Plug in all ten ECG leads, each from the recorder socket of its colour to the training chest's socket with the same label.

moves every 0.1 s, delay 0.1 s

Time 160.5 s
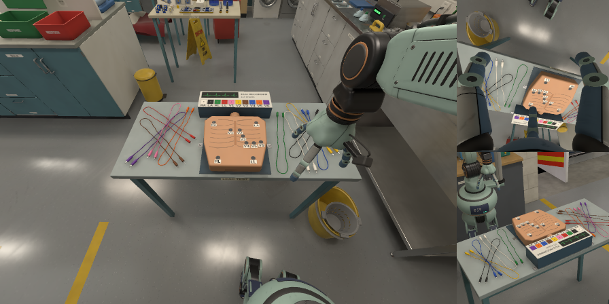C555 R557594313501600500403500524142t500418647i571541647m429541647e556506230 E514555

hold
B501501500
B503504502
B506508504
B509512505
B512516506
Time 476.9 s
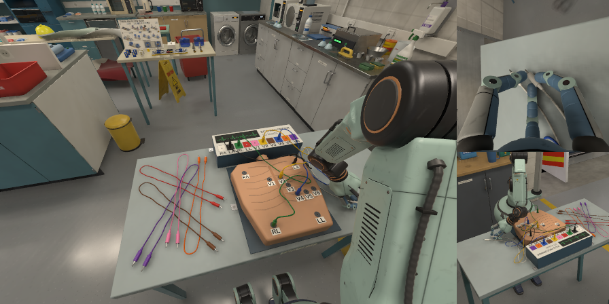C546 R620643327566571475434571525015t500480647i512505646m488505646e561528295 E487546

hold
hold
R500496500
R500492500
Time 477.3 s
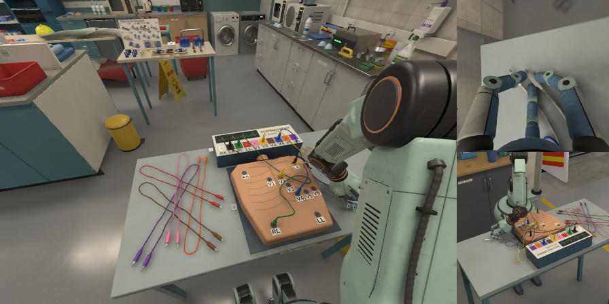C546 R620642327566571475434571525015t500480647i512506646m488506646e561527295 E487546

R500493500i495499498m505499498
Ri494498498m506498498
Ri493498498m507497498
Rm508498498
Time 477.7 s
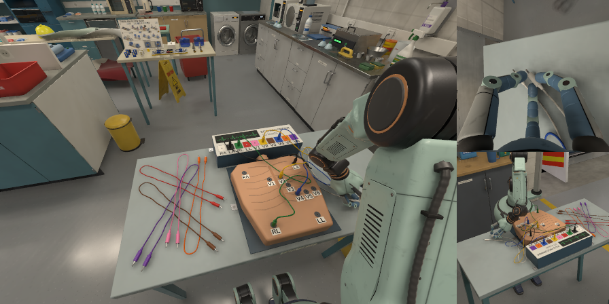C546 R620640327566571475434571525015t500480647i512506646m488506647e561526294 E487546

Ri491495496m510495496
Ri482491488m518491488
hold
Ri483496490m516495490
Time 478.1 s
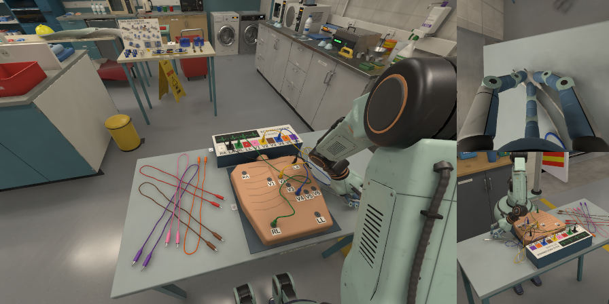C546 R620640327566571475434571525012t500480647i511501645m490501646e561526294 E487546

Ri484499492m515499492
Ri484500493m515500493
hold
hold
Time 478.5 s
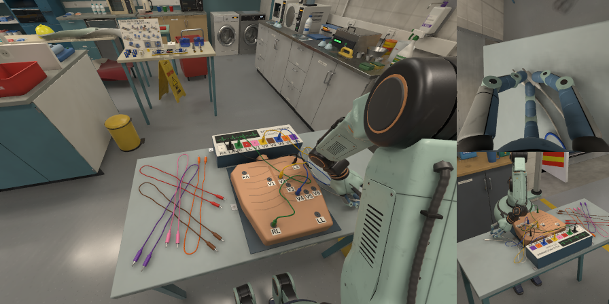C546 R620640327566571475434571525011t500480647i511501645m490500645e561526294 E487546

hold
hold
R500494504
R500489510501501501500
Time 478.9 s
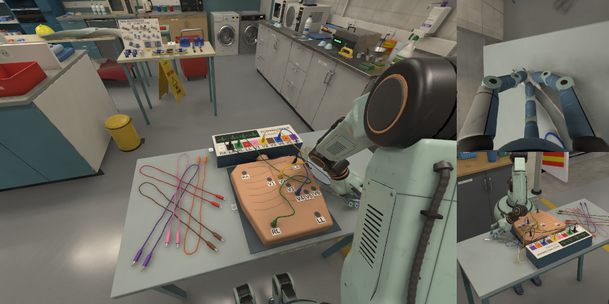C546 R620640327566571475434571525011t500480647i511502645m490500645e561526294 E487546

R500485519502504504500
R500482527503507507500
R499478534505510510500
R496477539506512512500
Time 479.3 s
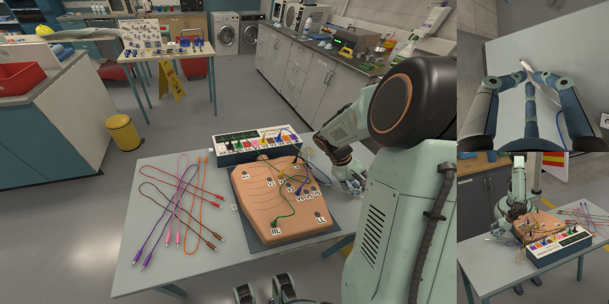C546 R619633337559576473431565533011t500480647i511502645m490500645e561526293 E487546

R494476542507512512500
R491477542507512512500
R487477540508512511500
R485478538509513511500
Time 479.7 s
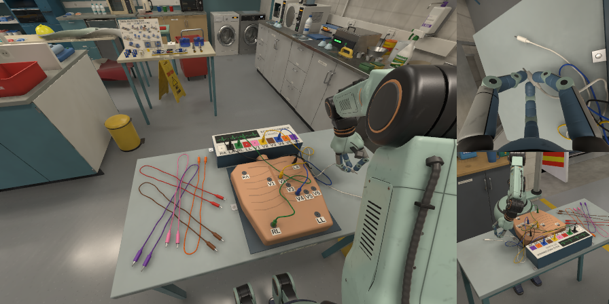C546 R615623354539588472429548551012t500480647i511502645m490500645e565529297 E487546

R481478537510513511500
R477479534510512510500
R471479530510512509500
R467481525510512509500
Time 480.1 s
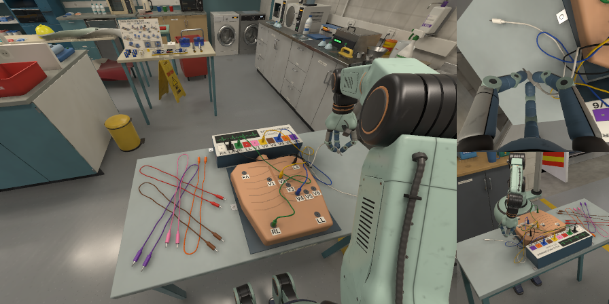C546 R605613370520596480434528570012t500480647i511502645m490500645e567534302 E487546

R463482520511513509500
R460484515512513508500
R457486509512513508500
R456488503512512507500
